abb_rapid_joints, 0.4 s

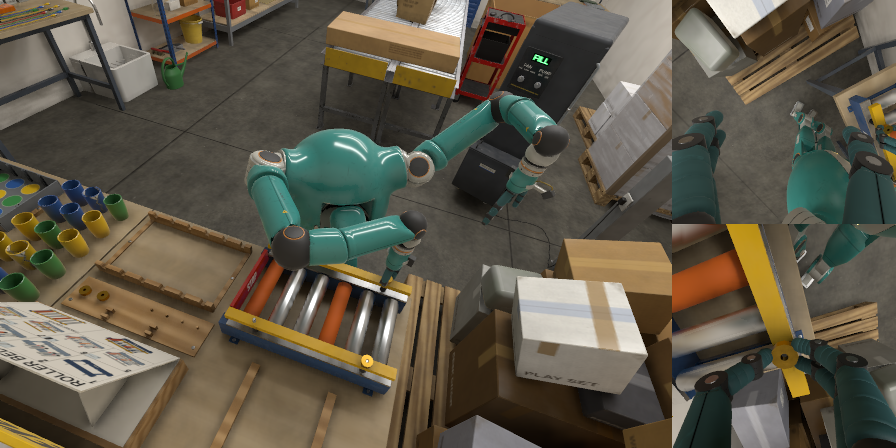R joints 111 22 -74 103 -81 88 149, 318 94 145, 1 -2 -100, -71 71 -2, 20, tips 0 -20 145, 12 16 145, -12 18 146. L joints 62 133 -28 117 -47 99 -43, 253 418 337, 0 0 -100, 45 -89 0, 126, tips 0 75 145, 12 -74 147, -12 -74 147. Torso joints 469. Base. Camera 769 -264 930, -64 23 -73, 21 97 12
T_ROB_R: MoveAbsJ [110.9,22.0,-74.5,102.8,-81.2,88.2,148.9], vmax, fine, tool0;
T_ROB_R: g_MoveTo 19.8;
T_ROB_R: Set_thumb [0.0,-19.9,144.7];
T_ROB_R: Set_index [11.5,15.9,145.4];
T_ROB_R: Set_middle [-11.5,18.1,145.8];
T_ROB_L: MoveAbsJ [62.3,133.1,-28.1,116.9,-47.0,98.9,-43.2], vmax, fine, tool0;
T_ROB_L: g_MoveTo 126.1;
T_ROB_L: Set_thumb [0.0,75.1,145.4];
T_ROB_L: Set_index [11.5,-74.1,146.5];
T_ROB_L: Set_middle [-11.5,-74.1,146.5];
Set_torso [468.9];
Set_base [0.0,0.0,0.0];

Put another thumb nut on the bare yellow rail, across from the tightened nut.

T_ROB_R: MoveAbsJ [110.0,21.7,-73.5,102.8,-82.1,89.2,127.0], vmax, fine, tool0;
T_ROB_R: g_MoveTo 29.1;
T_ROB_R: Set_thumb [0.0,-24.7,144.1];
T_ROB_R: Set_index [11.5,21.0,145.6];
T_ROB_R: Set_middle [-11.5,23.3,145.8];
T_ROB_L: MoveAbsJ [62.3,133.1,-28.2,116.9,-47.0,98.9,-43.3], vmax, fine, tool0;
Set_base [-0.1,0.0,0.0];
